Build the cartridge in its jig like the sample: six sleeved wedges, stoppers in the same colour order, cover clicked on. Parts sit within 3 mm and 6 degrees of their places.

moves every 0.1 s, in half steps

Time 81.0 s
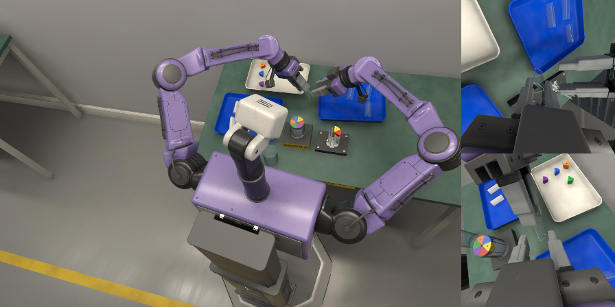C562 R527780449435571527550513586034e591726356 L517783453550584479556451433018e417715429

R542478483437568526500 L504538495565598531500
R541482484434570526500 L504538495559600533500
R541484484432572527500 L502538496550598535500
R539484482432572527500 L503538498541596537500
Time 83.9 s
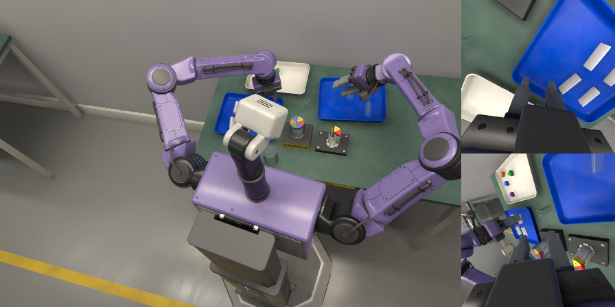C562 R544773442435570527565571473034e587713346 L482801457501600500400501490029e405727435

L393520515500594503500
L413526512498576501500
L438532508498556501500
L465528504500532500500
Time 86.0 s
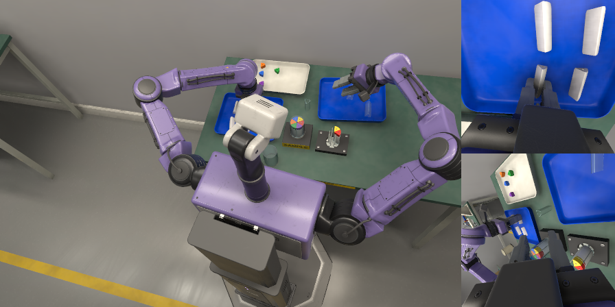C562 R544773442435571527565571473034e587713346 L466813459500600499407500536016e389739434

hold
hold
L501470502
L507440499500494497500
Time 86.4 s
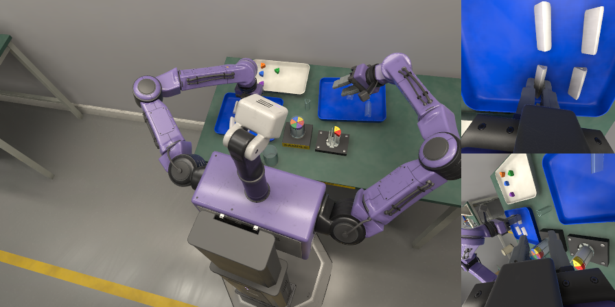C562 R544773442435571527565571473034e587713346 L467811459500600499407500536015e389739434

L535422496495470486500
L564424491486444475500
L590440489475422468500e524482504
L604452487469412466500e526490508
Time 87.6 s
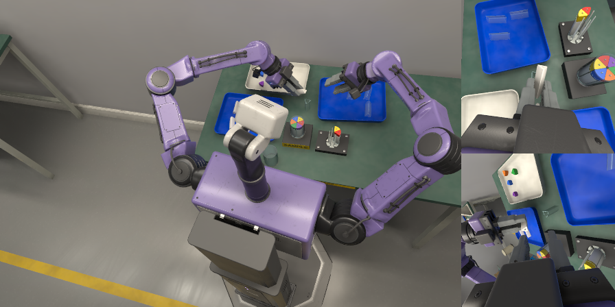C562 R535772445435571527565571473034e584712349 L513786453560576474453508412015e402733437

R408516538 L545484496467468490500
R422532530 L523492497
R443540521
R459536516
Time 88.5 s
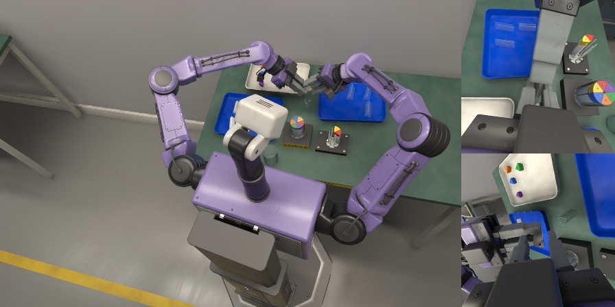C562 R520780452435571527565571473034e577712360 L517785453565571473462500408015e404733437

R500500500498500501478
hold
hold
hold
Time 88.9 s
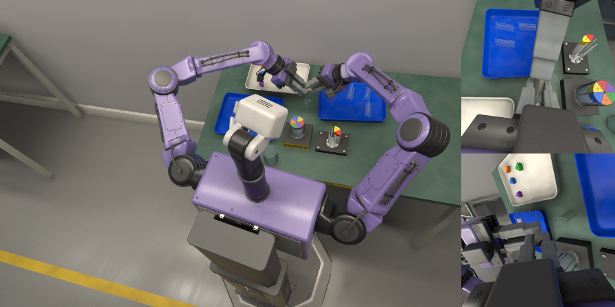C562 R521780452434570527565571473015e577712360 L517785453565571473462500408016e404733437

hold
hold
R500498500500500500492 L500500500500500500514
hold
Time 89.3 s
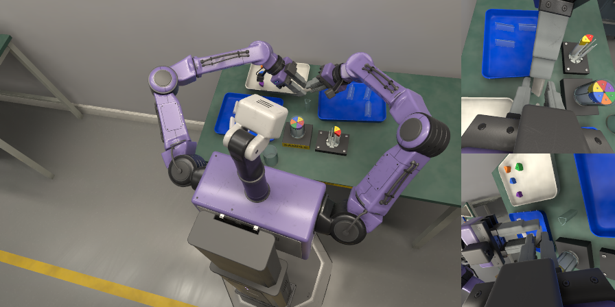C562 R520779452434570527565571472012e577712360 L517785453565571473461500408030e404733437

hold
R500500500
R500502500504494495500 L491490505498498501500
R497504500508486484504 L471472512
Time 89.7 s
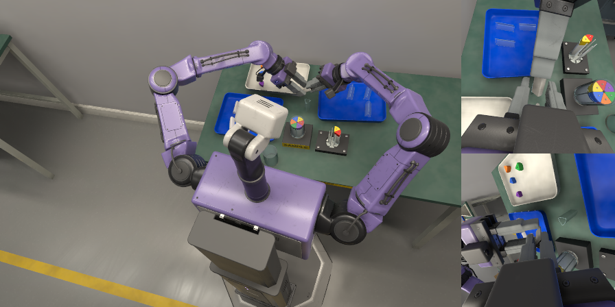C562 R521780452435571527565571473011e577712361 L517785453565571473462500408030e404733437

R496506501515472468500 L450470531490484513500e473488488
R491508502522456453500 L436488552479464532500
R491512502523440442500 L432512568468444547500
R491514502519430437500 L434530574465430555500
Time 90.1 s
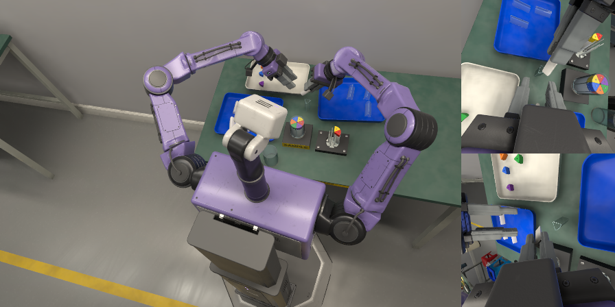C562 R519781452450584520586551502011e570709363 L506783462557579477484483403030e401730435

R494514502517426437500 L436536577467422559500
R494510502512422437500 L436540577470416559500
R492508503506420439500 L436538577475414555500
R492508503501418443500 L434538579480410553500
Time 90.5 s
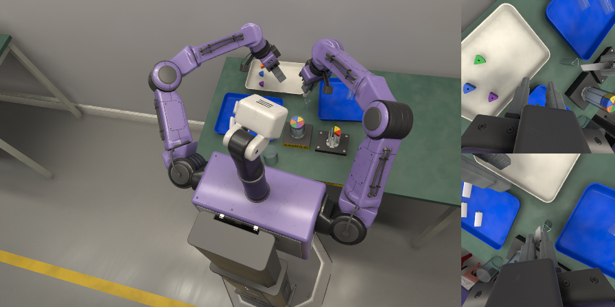C562 R518783452477597509587517546011e558707370 L495790475538591484539469413030e409722433

R494510502494418446500e438518543 L434538579486408551500e561476493
R494510502489420450500 L434538579491408550500
R496510501486426455500 L436540577496406546500
R494512502482430461500 L435540576500406546500
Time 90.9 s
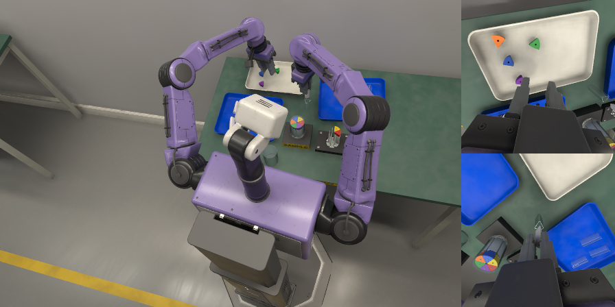C562 R517785453501600499563500578011e547710377 L485795487519598492580480444030e420719432

R496518501483444468500 L443542567505416539500
R497528500487464480500 L456546552508434529500
R499530498493482491500 L473540534506458518500
L485526517505478509500
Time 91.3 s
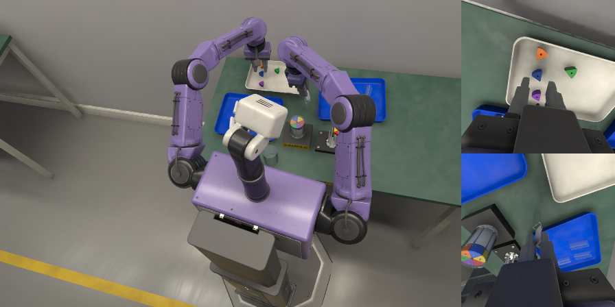C562 R517789453517598493540500592011e540715382 L477803497501600499599499484030e430721433

R500510500 L495510506
hold
hold
hold
R499504498 L500516500
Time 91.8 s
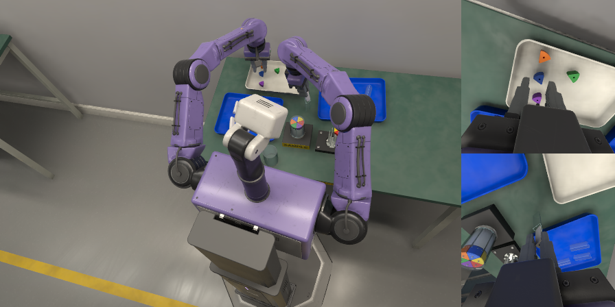C562 R517790453517598493540500592011e540715382 L477804497500600500599500486030e431721433

R499506498 L500530500
R498508501 L499540498
R498508504 L500538500
R500508503502500506500 L500524500
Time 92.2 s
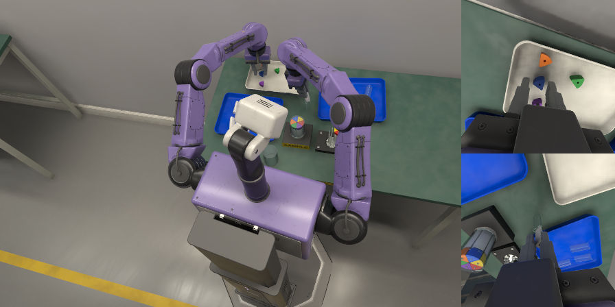C562 R516791453517598492540500592011e540716383 L476810497500600500599500486030e431723434

R504508499506500511500
R505506496507500512500
R503502498 L502500499
hold
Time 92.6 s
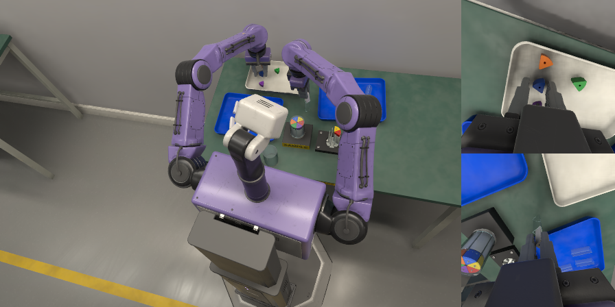C562 R517792453511599496540500592011e544715381 L477811497500600500599500486030e432724434

hold
hold
hold
hold
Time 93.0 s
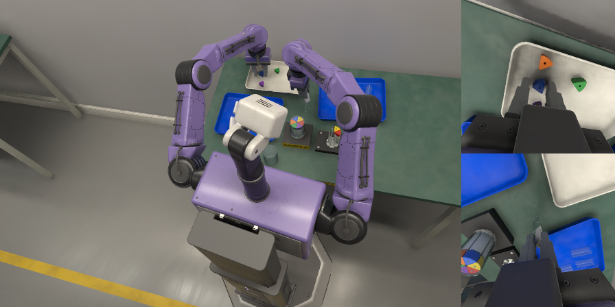C562 R517792453511599496540500592011e544715381 L477811497500600500599500486030e432724434

hold
hold
L502500499
hold
hold
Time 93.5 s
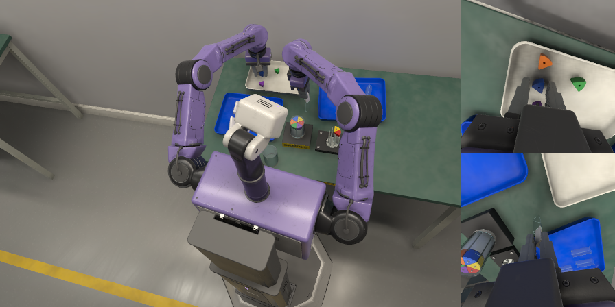C562 R517792453511599496540500592011e544715381 L477811497500600500599500486030e432724434

hold
hold
R503504498503500510500 L500498500500500500479
R508508497506500518500
R509520495508500519500
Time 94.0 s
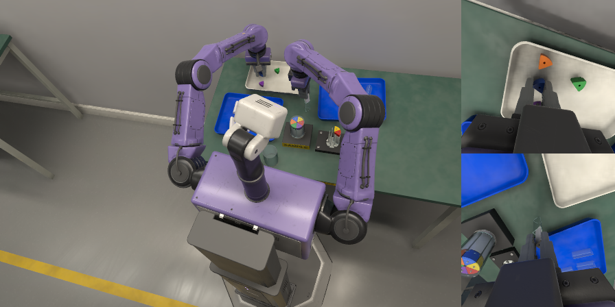C562 R517793453506600497540500592011e547714381 L477811497500600500599500486017e432724434

R506532498
R502540499
R500538500
R500526500
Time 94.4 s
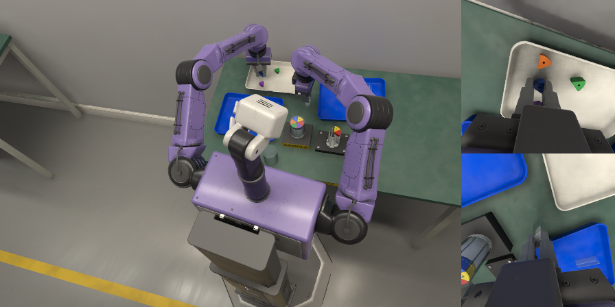C562 R518799452501600499540500592011e550716381 L477811497500600500599500486018e432724434

hold
hold
hold
hold
R499500498500500500523
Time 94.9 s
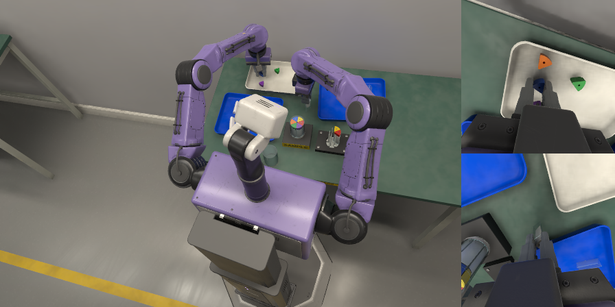C562 R518800452501600499540500592011e550716381 L477811497500600500599500486018e432724434

hold
hold
hold
hold
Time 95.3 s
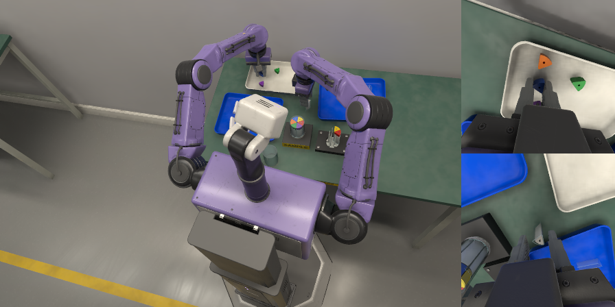C562 R518800452501600499540500592034e550716381 L477811497500600500599500486018e432724434

hold
R500490500 L500482500
R500474500 L502450499498502501500e491484492
R516458501e516490488 L512430486500524503500e490476487
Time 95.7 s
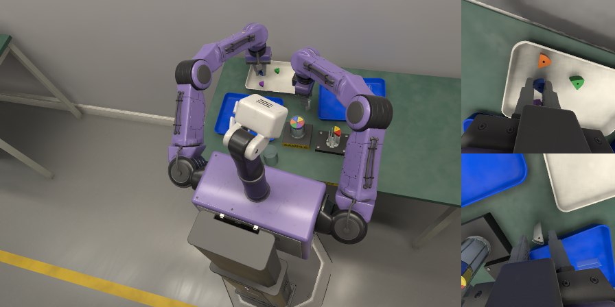C562 R518799452501600499540500592034e550716381 L477808497500600500599500486018e431723434

R544448498 L530430467498558504500
R579450497 L548448450498590507500
R603460496 L560464441495610509500
R614470497 L564478435492618509500
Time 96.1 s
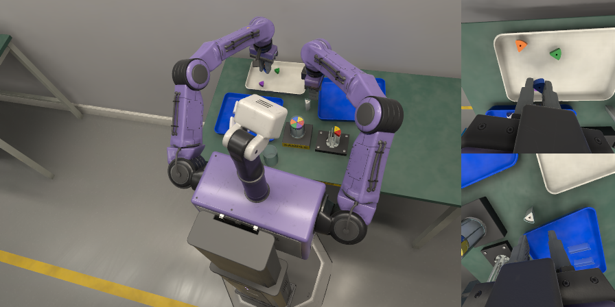C562 R528791452501600499540500592034e557713377 L483798491497600500584503445018e431719431

R619476496 L564484433491622507500
R620476498500500500500 L563484434489622506500e514508502
R619476496 L563484434488622507500e518512504
R619474496501500502500 L564484435488622507500e524516504
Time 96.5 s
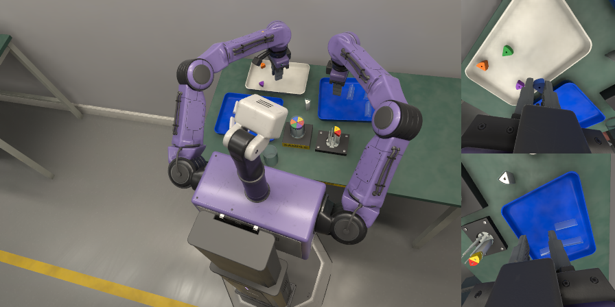C562 R549786452501600499540500592034e566714372 L494795479491600498526501404018e434720431

R620476495 L564484435485620507500e530516502
R619476496 L564484435482620506500e534518501
R616478496 L563484434481620505500e537520502
R602480497 L563484434481620505500e540522499
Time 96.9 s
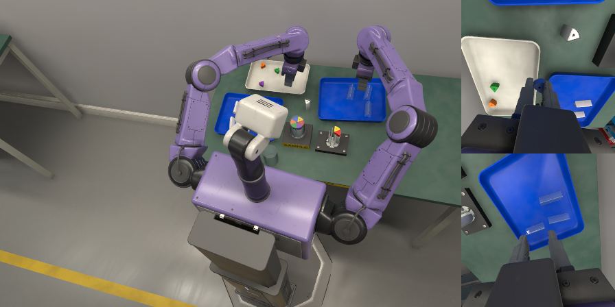C562 R569782451500600500540500592034e574716368 L505793468486599497457491410018e440723431

R582484497 L562486437478618504500e544528498
R554488498 L561488438478614504500e548528496
R530494500 L556492441478608504500e548530496
L546506452481590502500
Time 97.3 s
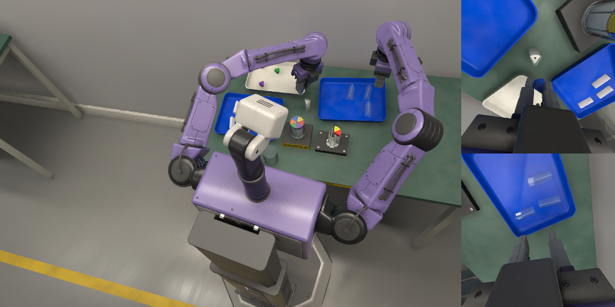C562 R580780451500600500540500592034e576718367 L515790458480598497411481459018e448727431

L531528465486562501500
L518536481491534502500
L508528491
hold
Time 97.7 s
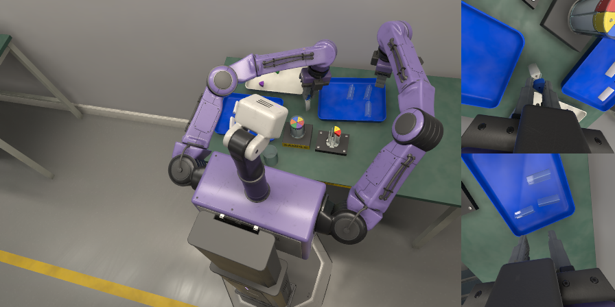C562 R581780451500600500540500592034e577718367 L520795453478598496403478487018e452732431

hold
R499498498
hold
hold
hold
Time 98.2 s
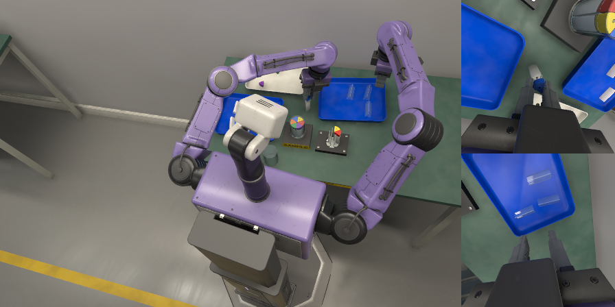C562 R580780451500600500540500592034e577718367 L520795453478598496403478487018e452732431

hold
L497500500
hold
L498500501
hold
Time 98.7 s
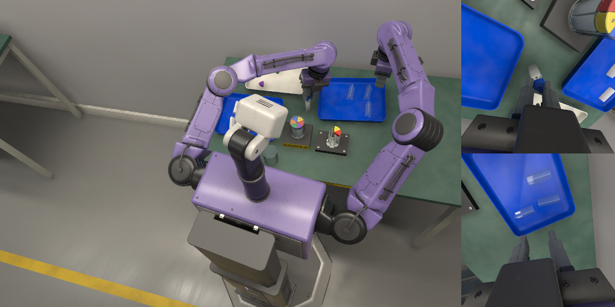C562 R580780451500600500540500592034e577718367 L519795453478598496403478487018e452732431

hold
hold
L500506500500506500500
L500510500501508502500
L500514500
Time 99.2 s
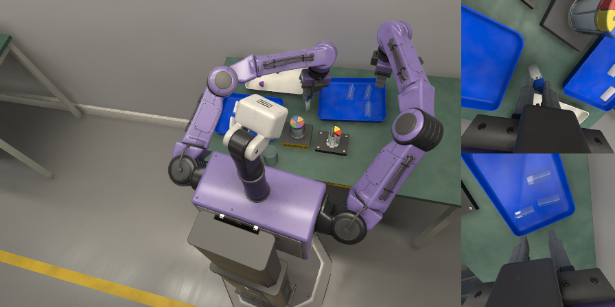C562 R580780450500600500540500592034e577718367 L519796453478597497403478489018e452732431

L500512500501504502500
L503508500
L506504501500500497500
L503504500502500486500
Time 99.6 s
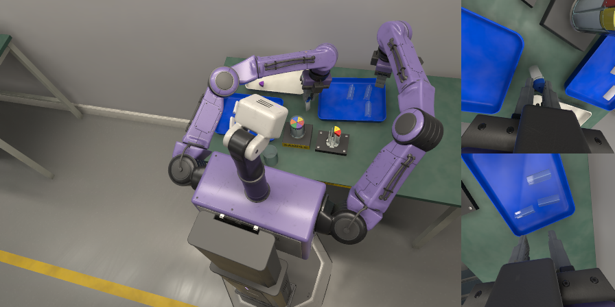C562 R580780451500600500540500592034e577718367 L520798453477597497403477491018e453733431

L500506500503500475500
L497506500503500468500
L497508500503500468500
L498514501
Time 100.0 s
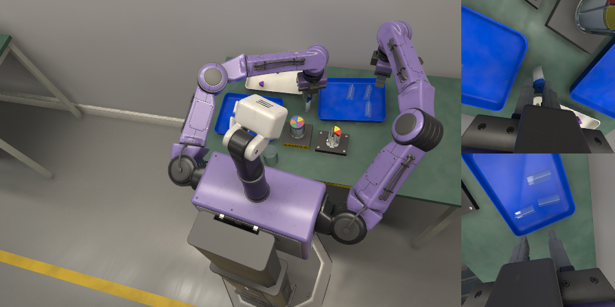C562 R580780450500600500540500592034e577718367 L520799453493600499401493490018e443732435

L500520500e474514512
L500520500500500497500
hold
hold
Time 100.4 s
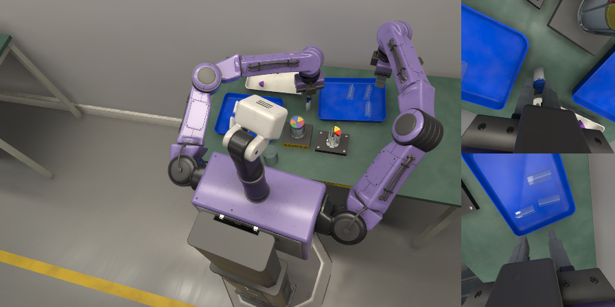C562 R580780450500600500540500592034e577718367 L520799453498600500401498490018e440733436

hold
hold
L503488500
L503460498498492501500
L509428485500468500500
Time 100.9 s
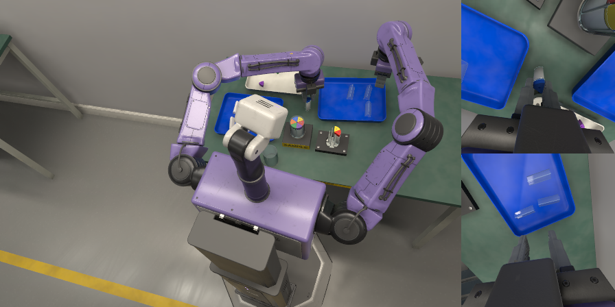C562 R580780451500600500540500592034e577718367 L520798453498600500401498489018e440732436

L512410470502438499500
L517418457503412500500e517432459
L519434450503396500500e520436454
L522448447500388500500
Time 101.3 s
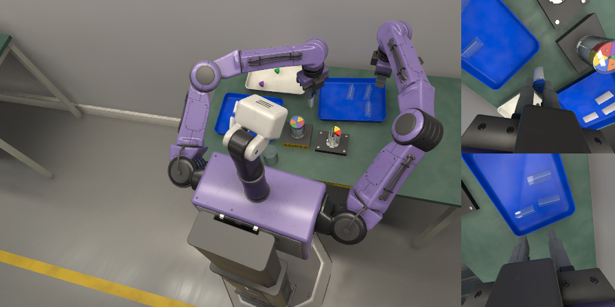C562 R580780450500600500540500592034e576718367 L522784447498600500415499448018e442721429

L524454446500384500500
L523458444502384499500
L523462444502382499500
L523466444502382499500e525452438
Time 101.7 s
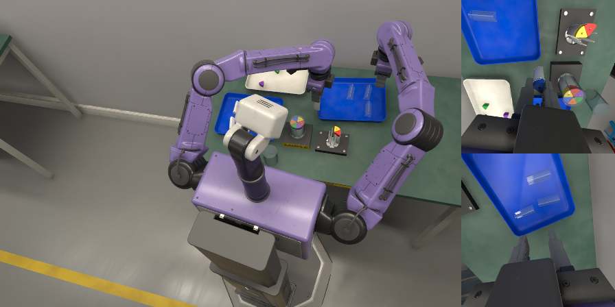C562 R580780450500600500540500592034e576718367 L526776438499600500467500406018e446710419

L523472444499380498500
L523478444499380498500
L523484444499380498500
L523488444500380500500
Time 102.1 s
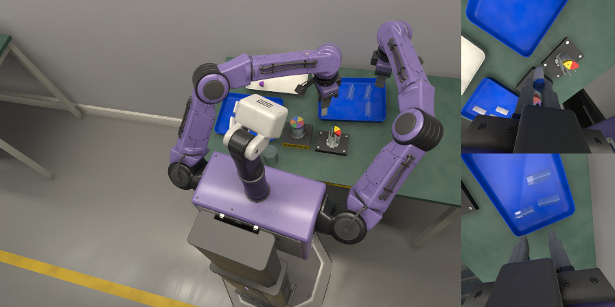C562 R580780451500600500540500592034e576718367 L530772428500600500536500407018e450703407

L523492444500382500500e526480442
L522496447499388498500e515492468
L520500451499396498500e509498488
L516510462499416498500e506502498
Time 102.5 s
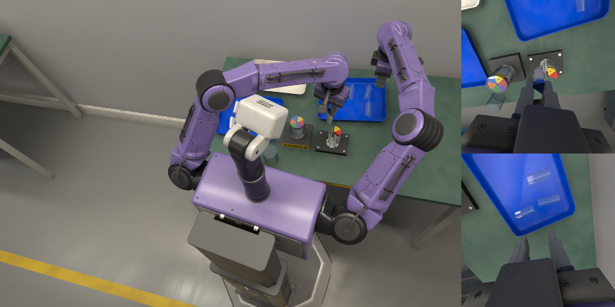C562 R581780450500600500540500592034e576718367 L534771420500600500582499443018e454700400

L511518471499440498500e508502497
L506516485499466498500
hold
L500502497
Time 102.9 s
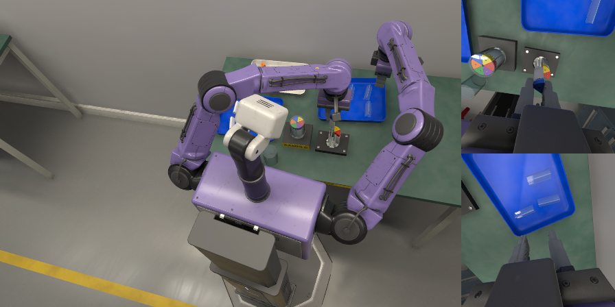C562 R581780450500600500540500592034e576718367 L536774415502600499596498474018e455701399

hold
hold
L500500500
L500504500501500502500
L500510500504502505500e506506505
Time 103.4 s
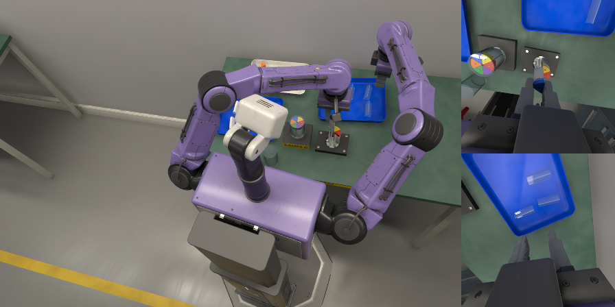C562 R580780451500600500540500592034e576718367 L536774415501600499597499474018e455701399

L500514500e507508509
L500516500504502502500e504510515
L500514500e501508512
L500510500e500506510
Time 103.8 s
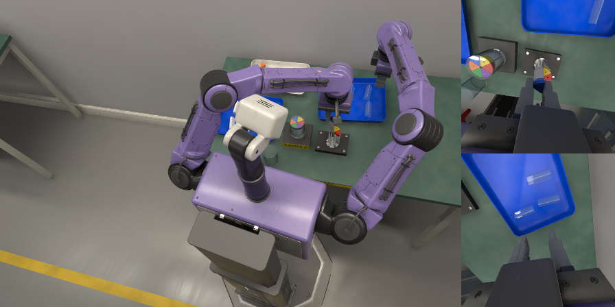C562 R580780450500600500540500592034e577718367 L536777415500600501596501473018e456702401

Le501502504
hold
hold
L500516500
L499534498
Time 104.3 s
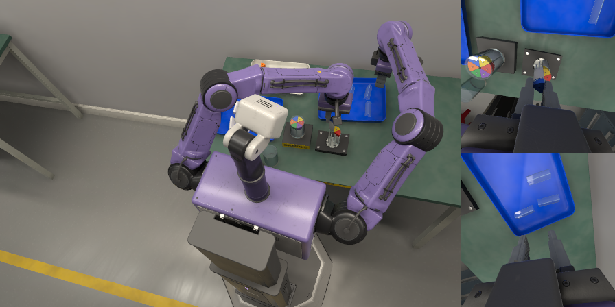C562 R580780450500600500540500592034e576718367 L536777415500600502596501473018e456702401

L499554498
L499562498
L500558500
L500548500
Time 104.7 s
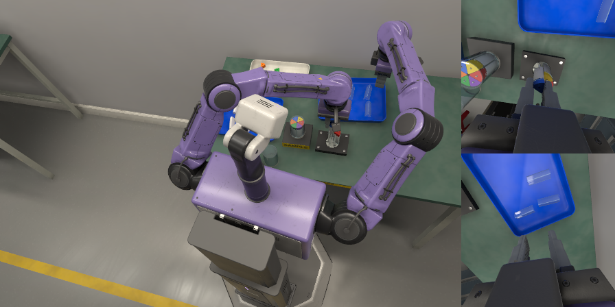C562 R580780451500600500540500592034e576718367 L536787415500600501596501473018e458704402

L500528500
L500514500
hold
hold
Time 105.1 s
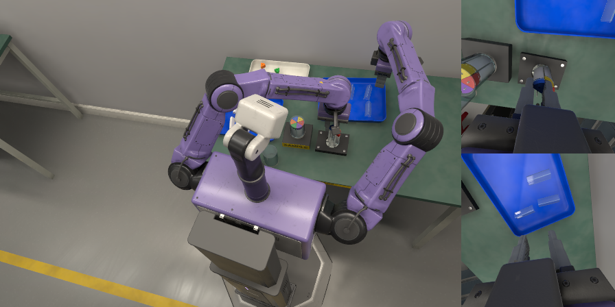C562 R580780450500600500540500592034e576718367 L536791415500600502596501473018e459705402

hold
R500500500500500500496 L500500500500500500516
hold
hold
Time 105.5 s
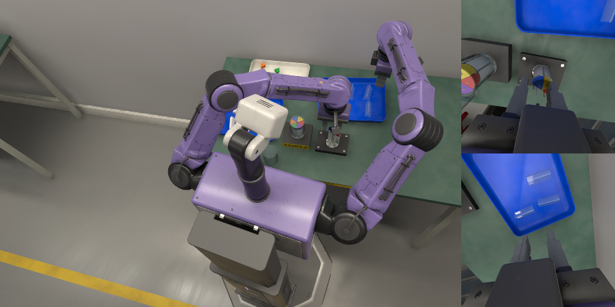C562 R580780451500600500540500592030e576718367 L536791415500600502596501473034e459705403

hold
R498500501500498500500 L498496501
R494506505500484500500 L494478505499502498500
R487516513500466500500 L484460515497502492500
R476528521500442500500 L460456543492504481500
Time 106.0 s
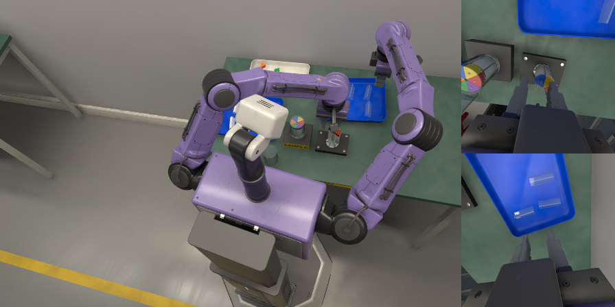C562 R579782452500600500529500596030e576719368 L535787417502600501596498472034e457704403

R468538530500422500500 L436464570487504470500e380482568
R461544535500408500500 L419472591483506462500
R460548536500402500500 L414476597483506458500
R461548535500400500500e496548534 L412474599484508457500
